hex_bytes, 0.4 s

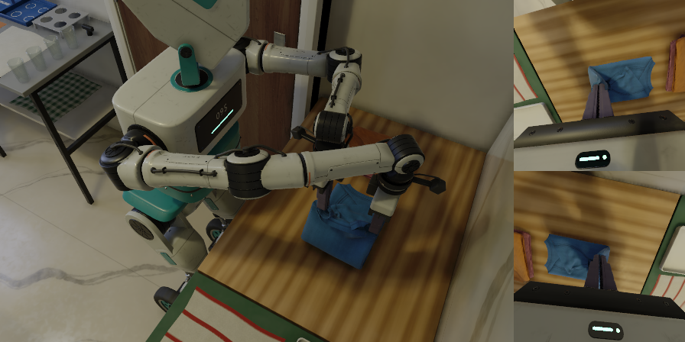R 282 848 537, 0 100 0, -48 0 -88, 4. L 163 847 605, 5 100 -3, 55 0 83, 2. Base. Camera 1013, 0 77 64, 100 1 0

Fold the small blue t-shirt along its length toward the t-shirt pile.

802707894873833800F358099118977FE85874AFFF800800800
